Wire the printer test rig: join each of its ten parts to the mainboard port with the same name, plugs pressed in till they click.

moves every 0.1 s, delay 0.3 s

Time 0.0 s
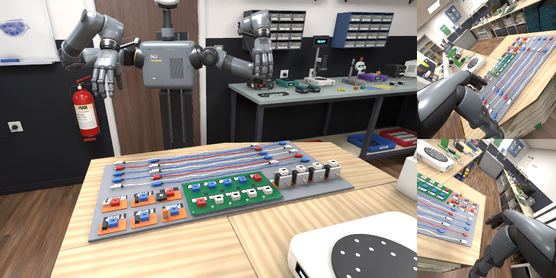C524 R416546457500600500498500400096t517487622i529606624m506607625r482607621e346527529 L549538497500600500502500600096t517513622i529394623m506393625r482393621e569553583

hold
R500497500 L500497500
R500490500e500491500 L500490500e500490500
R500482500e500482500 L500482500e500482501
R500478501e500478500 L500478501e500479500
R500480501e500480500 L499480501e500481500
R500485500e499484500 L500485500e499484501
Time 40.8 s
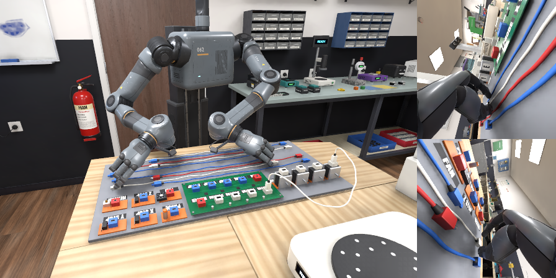C524 R429604401433570477502471404010t517527623i525565624m506544575r487540567e401573502 L552606435569571516451529582003t515465621i525435625m506456575r487460566e565551511

hold
R500503499t502498501 Lt505511503
Rt502503501i500497501 Lt503502502i500504500
Lt502500501
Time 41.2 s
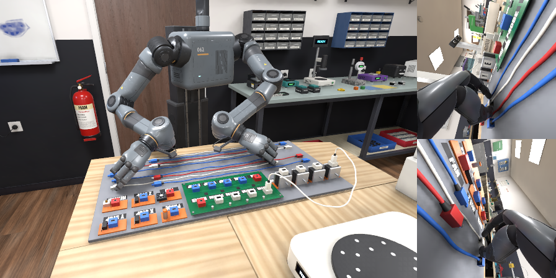C524 R429606401433570477503471404009t515529623i525565624m506544575r487540567e401573503 L555605436569571516451529582006t515469622i525437625m506456575r487460566e568551512

Rt502504500i500496500 Lt502499501i500504500
R500503498t502505500i499494500 Lt502499501i499505500
Rt502505500i499494500 Lt503499500i500505498
Rt502504500i499494500 Lt504490497i499514494m500500497r500500498
Rt503505498i500494497 Lt505481493i498522489r500500497
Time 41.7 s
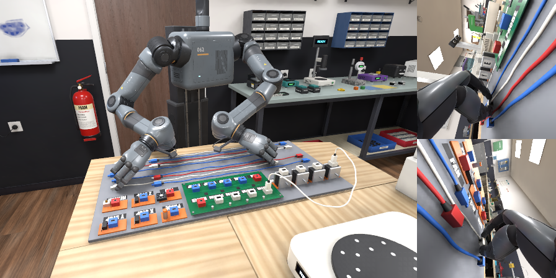C524 R429606401433570477503471404005t515531624i525562625m506544575r487540567e402574503 L555606436569571516451529582002t514466622i525440625m506456575r487460566e568551513

Rt504515495i499485493m500500497r500500498 Lt505479492i498523489m500500497
Rt505524490i498477488r500500497 Lt505479492i498523489m500500497r500500497
Rt505525490i498476488m500500497r500500497 Lm500500497r500500497
Rt505522492i498479490m500500497r500500497 Lm500500497r500500497
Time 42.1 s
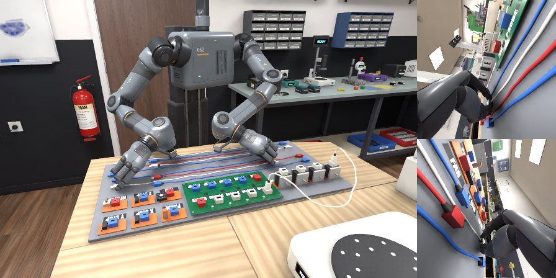C524 R429606401433570477503471404001t514533624i524558626m506544575r487540567e402574502 L555606436569571516451529582000t514465622i524442624m506456572r487460565e568551513

Rt507522492i498477489m500500497r500500497
R500499500t508523491i498476488m500500497r500500497 L502503501t507480492m500500497r500500497
R501497500t509523491m500500497r500500497 L501501501
R502492499t508516494i498482492m500500497r500500497 L500496500
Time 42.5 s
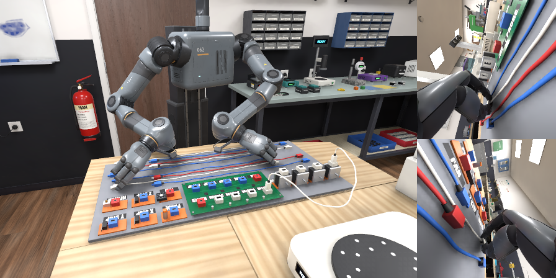C524 R429606401433570477503471404000t512536622i524557624m506544571r487540563e402574503 L555606436569571515451530582000t512464622i524443624m506456569r487459561e568551513

R503485500t507509498i499489496m500500497e497497496 L499488500m500500497r500499498
R504482501m500500497r500501498 L498482499t508483494i499520491
R504484502m500501498 L496483499t507490497i499512495m500499498r500499499
R504488501i499489496m500501498r500501499 L496488500t507493499i499509497m500499499r500499499e500493496
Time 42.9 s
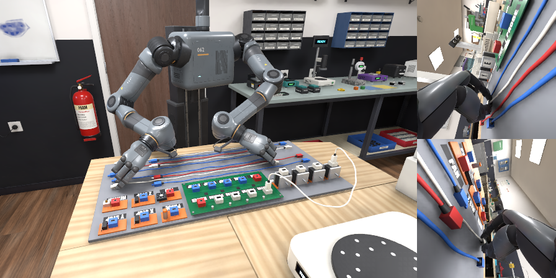C524 R430605401433570477503471404000t512536622i524557624m506544567r487540559e402574502 L555605436569571516451529582000t512464622i524443624m506456566r487460558e568551513

R502494500 L498494500r500499499
R501497500r500501499 L499498499t504491498
hold
R500500500
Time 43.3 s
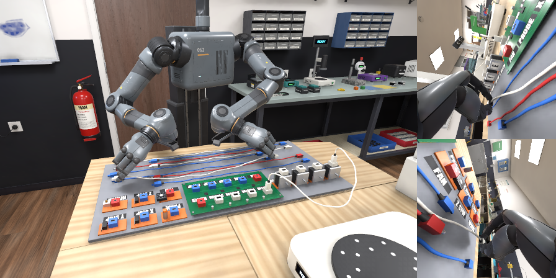C524 R431598401433570477503471404001t515534623i524558625m506545564r487541557e401573501 L554599436568571516451529582000t514466622i524443624m506455563r487458557e569548512

hold
hold
R507490500501502493500 L503491499498498505500
R514481500501504486500 L507482497495496510500
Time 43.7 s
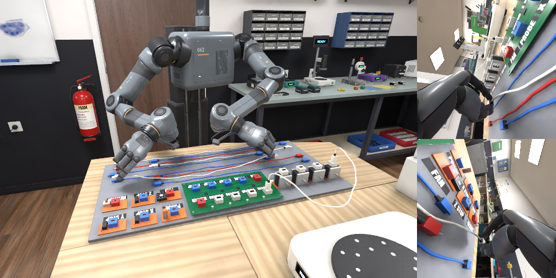C524 R431597401433570477502471404001t515534623i524558625m506545563r487542557e401573501 L553598435568571516451529582001t516466623i524442625m506455563r486458556e569548511

R517477500501506484500 L511479497494496512500t501491497
R518478499500507484500 L512480497493496512500
R520480499500507484500 L512480496493495512500
R521482499500507484500e520510486 L513482495493495512500
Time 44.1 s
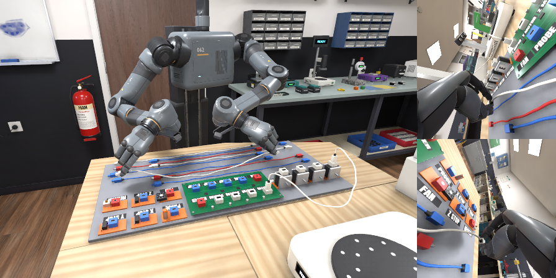C524 R434594401440577480497472404001t515534623i524558625m506545563r487542556e404575500 L554594434563577515446528580001t516466623i524442625m506455563r486458556e572547512

R521484499499507484500 L516484495493495511500
R523486499499508485500 L518485495493494511500
R525488499498509485500 L518486495493494511500e514497509
R525491499498509485500 L519488495492494511500
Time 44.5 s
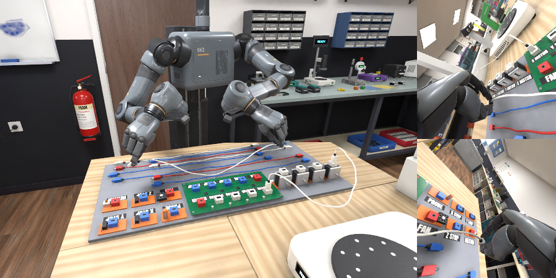C524 R445584401462591485478475406001t515534623i524558625m506545563r487542556e413580495 L560585432544589509435525572001t514466623i524442624m506455563r486458556e579546516

R525494498497509485500 L520490495492494511500
R526496498497509486500t503512496r500501500 L521492495492494510500
R527498499497510486500 L521493495492494510500
R527499499496510486500 L522494495492494510500
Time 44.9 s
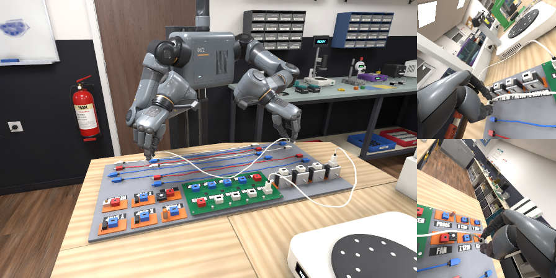C524 R456580400482597486460480410001t515534623i524558625m506545563r487542556e424584489 L568580430528596502425520563001t514466623i524442624m506455563r486458556e585545520

R527499499496510487500 L522495495492493510500
R527499499496511487500 L521495495492493509500
R527500499496512488500e523502499 L522496495491493509500
R527500500496512488500 L522496495491492509500
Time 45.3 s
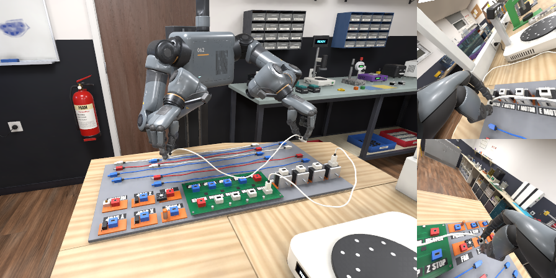C524 R469579399501598482444486419000t515535623i524558625m506545563r486543556e436587487 L577577427512599492417515553001t514466623i524442624m506455563r486458556e590547525

R527499500495512488500 L521496496492492509500
R528500500495512489500 L521496496492492508500
R528500499495513490500 L521496495491491508500e505501506
R528500499495513490500 L521496495491491508500
